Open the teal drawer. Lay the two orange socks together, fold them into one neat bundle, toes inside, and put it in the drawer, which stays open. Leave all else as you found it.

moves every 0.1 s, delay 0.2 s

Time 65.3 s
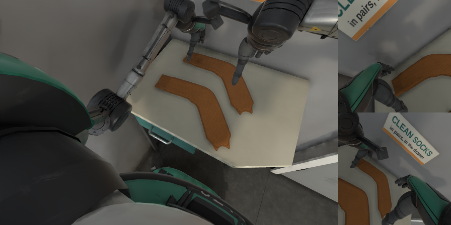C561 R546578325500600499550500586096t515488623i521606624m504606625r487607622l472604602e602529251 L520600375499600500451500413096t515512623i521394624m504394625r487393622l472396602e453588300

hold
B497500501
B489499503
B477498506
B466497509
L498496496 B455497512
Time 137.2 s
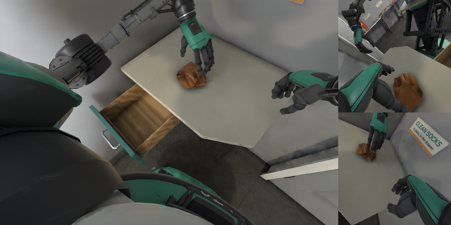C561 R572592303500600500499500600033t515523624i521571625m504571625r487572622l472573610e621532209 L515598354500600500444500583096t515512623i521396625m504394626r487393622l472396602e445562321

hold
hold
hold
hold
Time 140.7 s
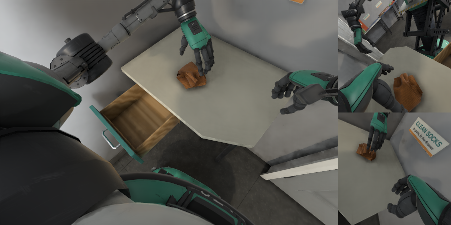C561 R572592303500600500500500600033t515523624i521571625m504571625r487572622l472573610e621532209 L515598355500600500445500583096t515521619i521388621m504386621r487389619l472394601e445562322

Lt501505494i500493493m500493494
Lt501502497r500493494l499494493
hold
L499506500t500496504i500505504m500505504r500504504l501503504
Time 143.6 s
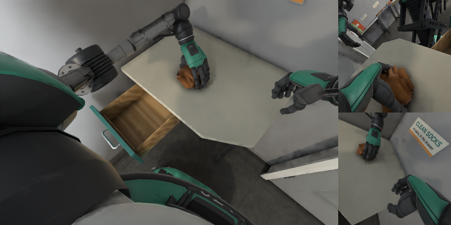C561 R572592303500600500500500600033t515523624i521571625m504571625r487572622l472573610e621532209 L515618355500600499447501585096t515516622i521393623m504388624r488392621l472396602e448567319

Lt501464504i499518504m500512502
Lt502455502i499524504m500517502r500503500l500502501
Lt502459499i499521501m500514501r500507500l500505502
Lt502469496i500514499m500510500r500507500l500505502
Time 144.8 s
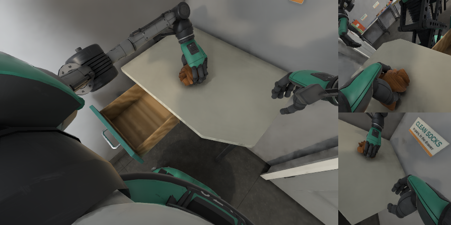C561 R572592303500600500499500600033t515523624i521571625m504571625r487572622l472573610e621532209 L515617355501600499447501585040t516475624i521423626m504417625r488416622l473416611e448567319

Li500497500l499497499
L499501500i500498500
L499498501t500495500i500504500m500501500r500506500l500505500
L499493501t501485499i500508500m500503500
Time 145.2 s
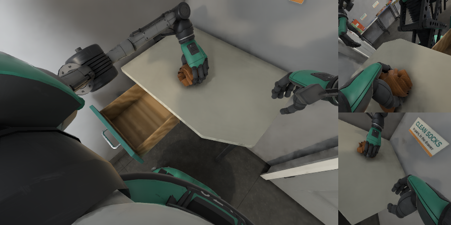C561 R572592303500600500499500600033t515523624i521571625m504571625r487572622l472573610e621532209 L515617355500600500447500585056t515490624i521420625m504419625r488419622l473418610e448567319

L500487500t501475497i499512499m500505500
L500480499t501475495i499513498m500507499r500504500l500503500e496492504
L500474499t500487498m500507500r500506500l500506500
L500479500t500499500i500504500m500505500r500508500l500508500
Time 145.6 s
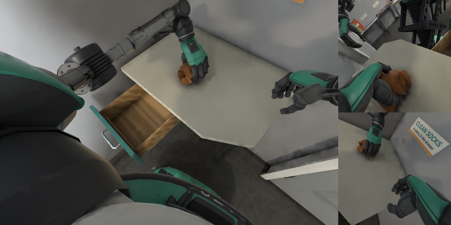C561 R572592303500600500499500600033t515523624i521571625m504571625r487572622l472573610e621532208 L515615355500600500447500585039t516478624i521426625m504422625r488424622l472422609e447566319

Lt499504502m500504501r500507500l500507500
Lt499504501r500506500l500505500
Lt500503501l500504500
Li501501501m500501500r500503500l500503500
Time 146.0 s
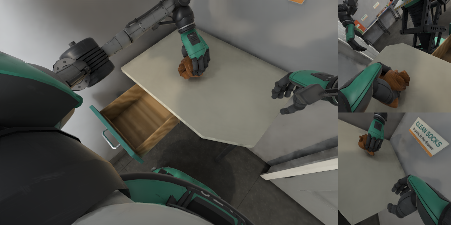C561 R572592303500600500500500600033t515523624i521571625m504571625r487572622l472573610e621532209 L515607355500600500447500585023t516469623i520433624m504429625r488432622l472430609e446564321

Lt500501501
Lr500502500
Li500501500m500502500r500502500l500502500
Lr500503500
Li500501500l500502500
Lm500501500
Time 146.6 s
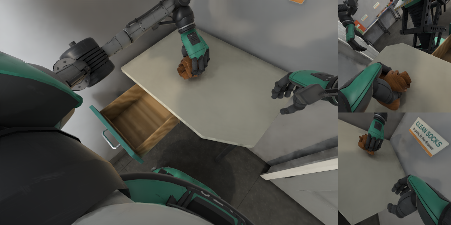C561 R572592303500600500499500600033t515523624i521571625m504571625r487572622l472573610e621532209 L515607355500600500447500585026t516474624i521434625m504432625r488437622l472436609e446564321

Li500501500
L494499497l500501500
L482499491500498500500i500501500r500501500
L467499484500496500500m500501500
L455500478500494500500i500501500
L448500474500494500500r500502499
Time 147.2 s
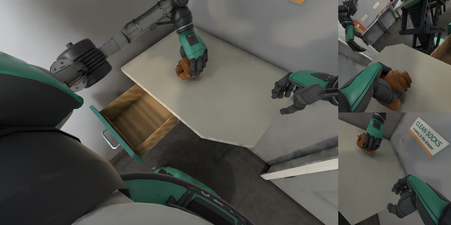C561 R572592303500600500499500600033t515523624i521571625m504571625r487572622l472573610e621532209 L512607353500600500447500585025t516474624i521435626m504433625r488439622l472438609e442564320

L445500472499493500500t500498500i500501500
L445500471499493500500l500501500
L446501470499494500500i500502500e440464472
L447502469499495500500m500501500e445448473
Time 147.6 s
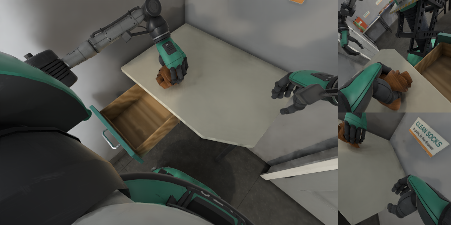C561 R572592303500600500499500600033t515523624i521571625m504571625r487572622l472573610e621532209 L492607344500600501440500580024t516474625i521435626m504434625r488440622l472438609e419563311

L449503467499496500500t499498500r500501500l501501500e453428476
L453510468499496500500r500502500
L459522471499497500500m500501500l500501500
L468535479499497500500t500497499i500502499r500502500l500501500
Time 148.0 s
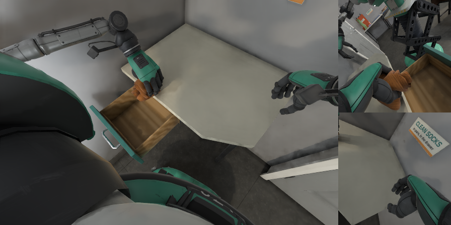C561 R572592303500600500500500600033t515523624i521571625m504571625r487572622l472573610e621532209 L474608333500600501434500575023t516473625i521436626m504434625r488440621l472439609e396543300

L482547488m500501500
L492554496
L499556499
L500556500
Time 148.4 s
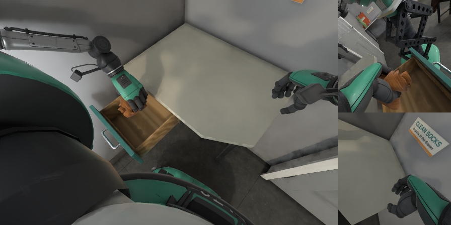C561 R572592303500600500499500600033t515523624i521571625m504571625r487572622l472573610e621532209 L458621322500600500431500573021t515472624i521437625m504435625r488441622l472440609e392527298

L501554500
L501549500
L501538500
L500528500
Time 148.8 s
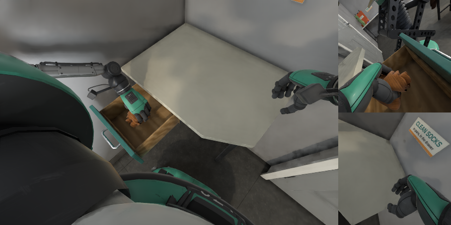C561 R572592303500600500499500600033t515523624i521571625m504571625r487572622l472573610e621532208 L458644322500600499431501573021t515472624i521437625m504436625r488441622l473440609e394549296

L500520500
L500514500
L500506500
hold
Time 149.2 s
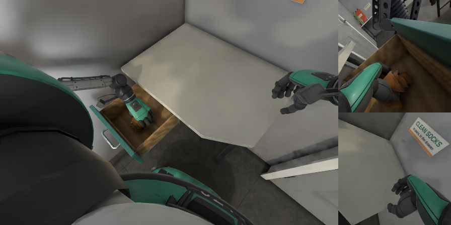C561 R572592303500600500500500600033t515523624i521571625m504571625r487572622l472573610e621532209 L458657322500600499431501573021t515472624i521437625m504436625r488442622l473440609e398560295

hold
hold
Lt500504501i500495501m499495501r500493501l499493501
Lt500514501i500484501m499485501r500486501l499484502
Lt500520500i500478500m500484500r500475500l500476500
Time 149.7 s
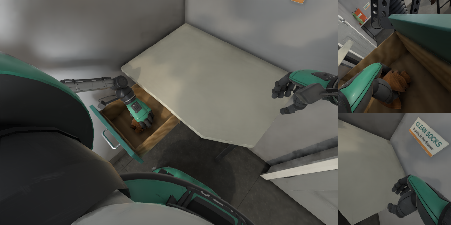C561 R572592303500600500500500600033t515523624i521571625m504571625r487572622l472573610e621532209 L458658322500600500431500573020t515472624i521437625m504436625r488442622l473440609e399561295

Lt500517499i500483499m500484499r500480499
L500500500t500509499m500490499r500486499l502490498
Ll501495499
hold
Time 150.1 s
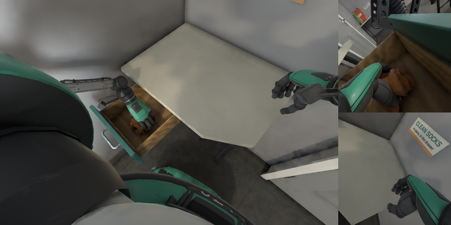C561 R572592303500600500499500600033t515523624i521571625m504571625r487572622l472573610e621532209 L458659322500600500431500573058t515490625i521416626m504419626r487418622l472417610e399561295

Ll500498500
Ll500499500
Lt500502500i500498500m500498500r500498500l500498499
Lt500506500i500493500m500494500r500493500l500494498
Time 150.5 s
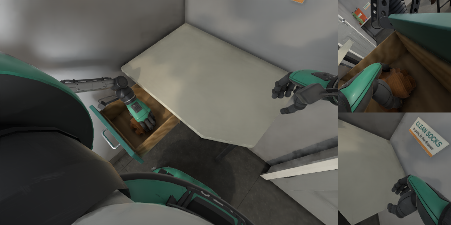C561 R572592303500600500499500600033t515523624i521571625m504571625r487572622l472573610e621532209 L458659322500600500431500573065t515493624i521414625m504413625r487413622l473411609e399561295

Lt500506500
hold
hold
hold
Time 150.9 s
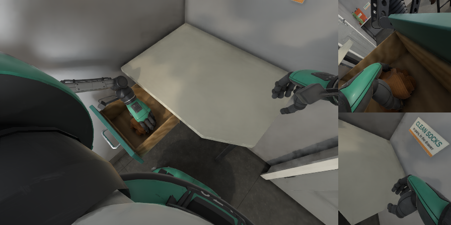C561 R572592303500600500499500600033t515523624i521571625m504571625r487572622l472573610e621532209 L458659322500600500431500573076t515499624i521407625m504408625r487407622l473406608e399561295

Lt500502500i500498500m500498500r500498500l500498499
Lt500507500i500493500m500493500r500494500l499495498
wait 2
Ll500498499
hold
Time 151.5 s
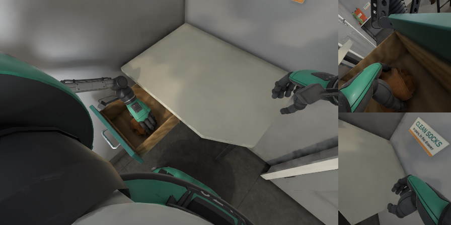C561 R572592303500600500499500600033t515523624i521571625m504571625r487572622l472573610e621532209 L458659322500600500431500573087t515504624i522402625m504403625r487402622l472403606e399561295

Lt500502500i499498500m500497500r500497500l500498499
Lt500506499i500495499m500493500r500493500l500495497
Li500495499
hold
hold
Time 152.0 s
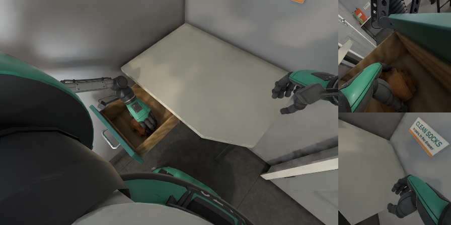C561 R572592303500600500499500600033t515523624i521571625m504571625r487572622l472573610e621532209 L458659322500600500431500573096t515511623i521396625m504396625r487395622l472398604e399561295

hold
L500498500
L500491500
L500482500
L500473500
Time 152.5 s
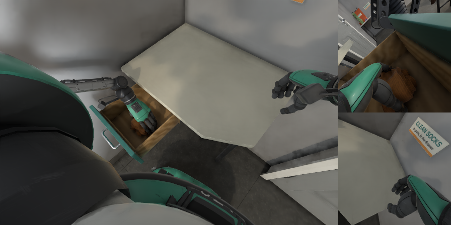C561 R572592303500600500499500600033t515523624i521571625m504571625r487572622l472573610e621532209 L458658322500600500431500573096t515512623i521394624m504394625r487393622l472397603e399561295

L500466500
L500459500
L501455499
L501451500
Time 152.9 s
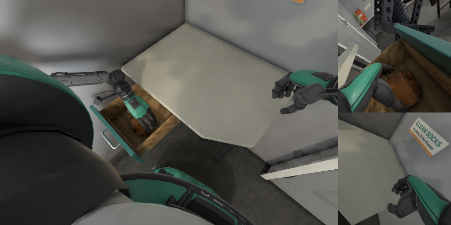C561 R572592303500600500499500600033t515523624i521571625m504571625r487572622l472573610e621532209 L458649322500600500431500573096t515512623i521394624m504394625r487393622l472397603e395553296

L502448501
L503447501
L505448503
L513452509496500497500
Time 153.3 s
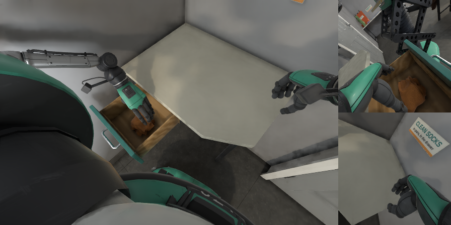C561 R572592303500600500499500600033t515523624i521571625m504571625r487572622l472573610e621532209 L459629322500600500431500573096t515512623i521394624m504394625r487393622l472397603e392535298

L521458516493500494500
L524470519492500493500
L522481517493500494500
L514491511
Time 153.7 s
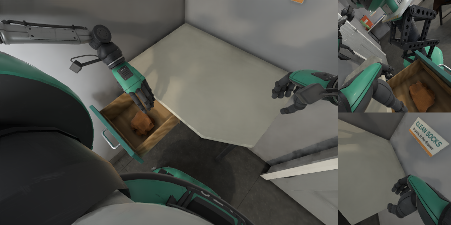C561 R572592303500600500500500600033t515523624i521571625m504571625r487572622l472573610e621532209 L464610325504600496432505573096t515512623i521394624m504394625r487393622l472397603e392527298

hold
L501499501500500500500
hold
hold
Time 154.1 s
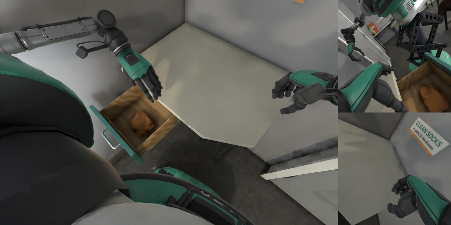C561 R572592303500600500499500600033t515523624i521571625m504571625r487572622l472573610e621532208 L470604330509599490432513572096t515512623i521394624m504394625r487393622l472397603e394540299

hold
hold
L500500499
hold
hold
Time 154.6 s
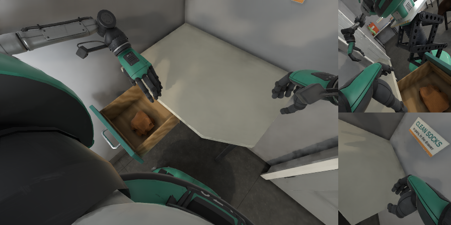C561 R572592303500600500499500600033t515523624i521571625m504571625r487572622l472573610e621532209 L470604330509599490432514572096t515512623i521394624m504394625r487393622l472397603e394540299

L500500500
hold
hold
hold
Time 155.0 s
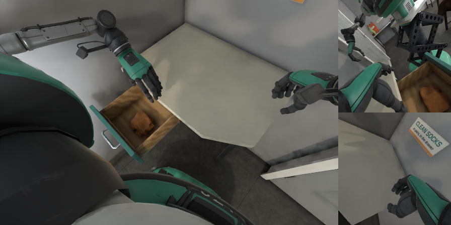C561 R572592303500600500500500600033t515523624i521571625m504571625r487572622l472573610e621532209 L470604329509599490432514572096t515512623i521394624m504394625r487393622l472397603e394540299

hold
hold
hold
hold
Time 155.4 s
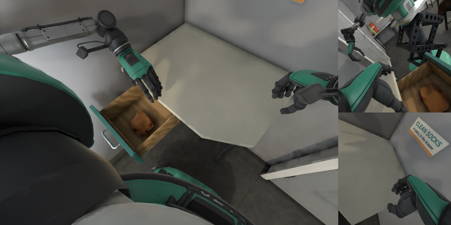C561 R572592303500600500499500600033t515523624i521571625m504571625r487572622l472573610e621532209 L470604330509599490432514572096t515512623i521394624m504394625r487393622l472397603e394540299

done
